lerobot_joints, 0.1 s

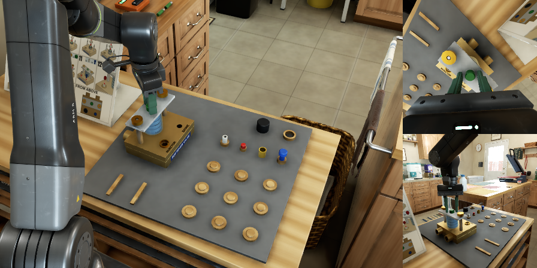R joints -21 40 86 0 53 62, 550 122 971, 0 0 -100, 65 76 0, 34. Torso joints 508. Base. Camera -120 -365 1677, 63 32 -71, 44 -90 -1
{"j1.pos": -21.4, "j2.pos": 40.2, "j3.pos": 86.3, "j4.pos": 0.0, "j5.pos": 53.4, "j6.pos": 62.0, "grip.pos": 31, "t1.pos": 508.2, "forward.pos": 0.0, "left.pos": 0.0, "turn_left.pos": 0.0}

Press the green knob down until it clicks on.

{"j1.pos": -21.4, "j2.pos": 40.2, "j3.pos": 86.2, "j4.pos": 0.0, "j5.pos": 53.5, "j6.pos": 62.0, "grip.pos": 13, "t1.pos": 508.2, "forward.pos": 0.0, "left.pos": 0.0, "turn_left.pos": 0.0}
